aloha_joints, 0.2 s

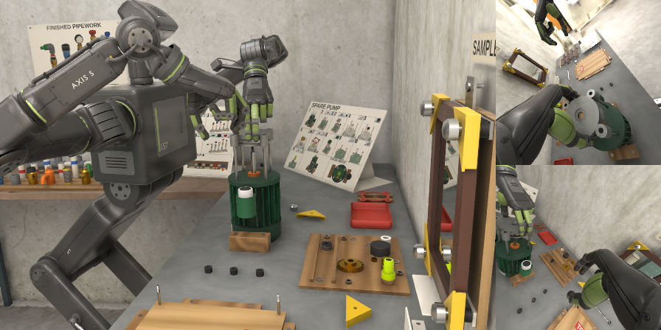R joints 116 84 -80 115 118 -74 6, 374 -283 344, 1 25 -97, 81 56 15, 43, tips 15 18 124, 24 75 125, 6 76 126, -10 40 66, -22 40 60. L joints 124 38 -95 124 109 -53 18, 330 5 284, 1 1 -100, -34 94 0, 80, tips 15 0 125, 24 -95 126, 6 -95 125, -10 -43 56, -22 -42 50. Torso joints 325. Base. Camera 724 -1033 487, -36 90 -25, 93 36 -5
[2.157, 0.662, -1.662, 2.162, 1.910, -0.927, 0.307, 0.83, 0.015, 0.000, 0.125, 0.024, -0.095, 0.126, 0.006, -0.095, 0.125, -0.010, -0.043, 0.056, -0.022, -0.042, 0.050, 2.027, 1.474, -1.396, 2.009, 2.056, -1.299, 0.109, 0.44, 0.015, 0.018, 0.124, 0.024, 0.075, 0.125, 0.006, 0.076, 0.126, -0.010, 0.040, 0.066, -0.022, 0.040, 0.060, 0.325, 0.000, 0.000, 0.000]

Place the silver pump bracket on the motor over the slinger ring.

[2.154, 0.663, -1.675, 2.169, 1.898, -0.915, 0.311, 0.68, 0.017, -0.030, 0.124, 0.023, -0.079, 0.126, 0.006, -0.078, 0.124, -0.011, -0.043, 0.056, -0.021, -0.041, 0.051, 2.029, 1.473, -1.395, 2.008, 2.057, -1.301, 0.109, 0.44, 0.015, 0.018, 0.124, 0.024, 0.075, 0.125, 0.006, 0.076, 0.126, -0.010, 0.040, 0.066, -0.022, 0.040, 0.060, 0.325, 0.000, 0.000, 0.000]
